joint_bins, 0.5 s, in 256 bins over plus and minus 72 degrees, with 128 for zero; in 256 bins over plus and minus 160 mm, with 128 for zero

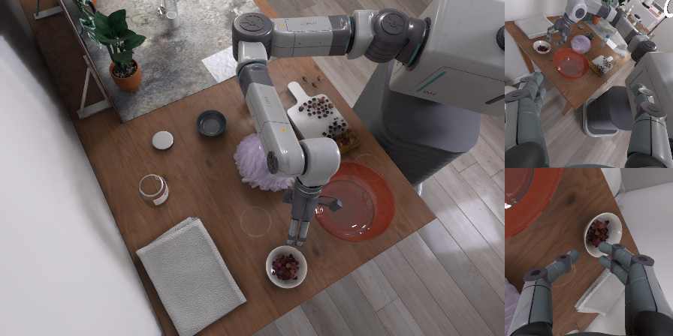R joints 97 76 -69 107 -101 76 -156, 640 -357 100, 44 4 -90, 89 10 44, 28, tips 0 -23 146, 12 22 147, -12 22 147. L joints 99 40 -41 92 -53 93 -109, 518 85 400, -21 -81 -55, -95 4 30, 126, tips 0 75 145, 12 -74 147, -12 -74 147. Torso joints 100. Camera 887 -451 950, -41 -5 -91, -26 96 6

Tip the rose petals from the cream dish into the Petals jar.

122 126 126 125 124 120 128 23 128 137 125 128 121 126 128 121 126 128 128 128 128 128 128 128 255 128 128 128 128 128 128 128 128 128 128
